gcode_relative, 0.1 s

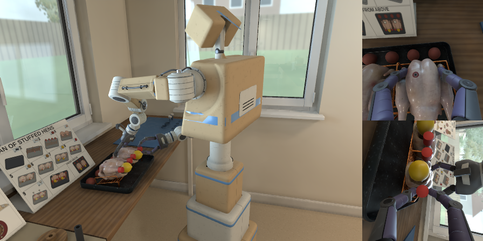R 432 100 94, 59 77 -24, 18 16 97, 22, tips 0 -20 147, 0 19 147. L 514 186 92, 53 17 -83, 32 -95 1, 61, tips 0 39 145, 0 -38 146. Base. Camera -462 961 659, 55 -77 -32, -82 -58 -3

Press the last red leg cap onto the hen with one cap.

T1 G91 G1 X0.0 Y0.0 Z0.0 A0.0 B0.0 C0.0 S7.8
T2 G91 G1 X0.0 Y0.0 Z0.0 A0.0 B0.0 C0.0 S45.8
